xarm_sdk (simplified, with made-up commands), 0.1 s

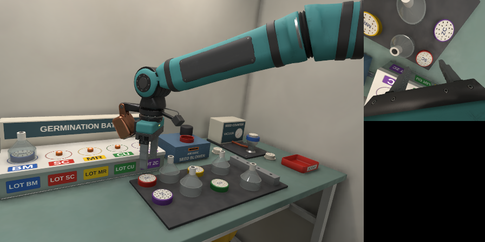R 698 269 85, 0 0 -100, -68 74 0, 72. Base. Camera 139 582 354, 78 -59 -22, -58 -81 9
arm.set_servo_cartesian([698.1, 268.6, 85.0, -180.0, 0.0, -137.4])
arm.set_gripper_position(558)
base.move(0.0, 0.0, 0.0)

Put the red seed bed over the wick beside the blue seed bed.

arm.set_servo_cartesian([698.2, 268.8, 40.4, -179.9, 0.1, -137.4])
base.move(-0.1, 0.0, 0.0)
